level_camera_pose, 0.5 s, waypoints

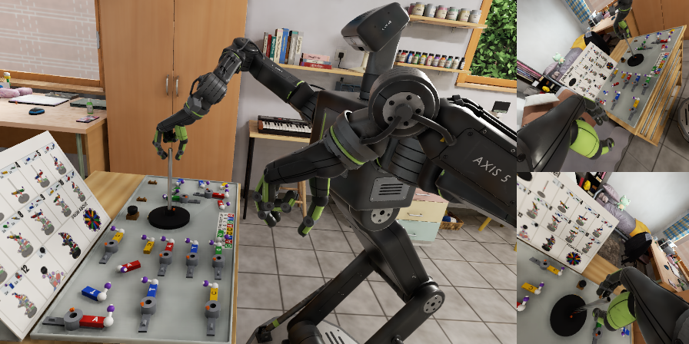R -214 326 877, 0 100 1, -100 0 7, 23, tips 15 27 124, 24 65 125, 6 66 125, -10 41 63, -22 40 57. L 71 237 412, -1 100 0, 89 1 -46, 31, tips 15 -24 125, 24 -70 126, 6 -70 125, -10 -40 66, -21 -39 59. Base. Camera 547, 4 37 93, 99 -11 0
R447582469500600501400500507023t500500500i500500500m500500500r500500500l500500500 L518559353499600500589501454031t500500500i500500500m500500500r500500500l500500500 B500500500

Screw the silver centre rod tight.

R447582470500600500430500428023t500501500i500501500r500499502l501499502 Li501500500m500499500l499500499
